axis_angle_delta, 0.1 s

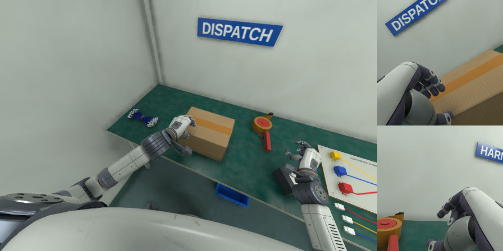R 518 -419 138, 82 4 -57, 50 -55 67, 26, tips 15 17 125, 15 73 126, 6 44 74, -10 40 66, -22 39 60. L 487 73 197, 46 -26 -85, -83 20 -51, 36, tips 15 -21 125, 21 -72 125, 4 -72 125, -13 -74 121, -27 -75 109. Base. Camera 126 14 664, 63 12 -77, 19 -98 0

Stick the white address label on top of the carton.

right position: -6.2 -1.7 1.2; rotation: -0.69 0.08 0.72 9.8; gripper: 1.1; thumb: 0.1 1.4 -0.2; index: 0.2 -1.8 -0.4; middle: 0.0 0.0 -0.2; ring: 0.0 0.1 -0.2; little: 0.1 0.1 -0.2
left position: 0.0 0.0 0.0; rotation: 0.78 -0.11 0.62 0.1; gripper: 3.6; thumb: 0.0 0.0 0.0; index: 0.0 0.1 0.0; middle: 0.0 0.0 0.0; ring: 0.0 0.0 0.0; little: 0.0 0.0 0.0
base: 0.0 0.0 0.0
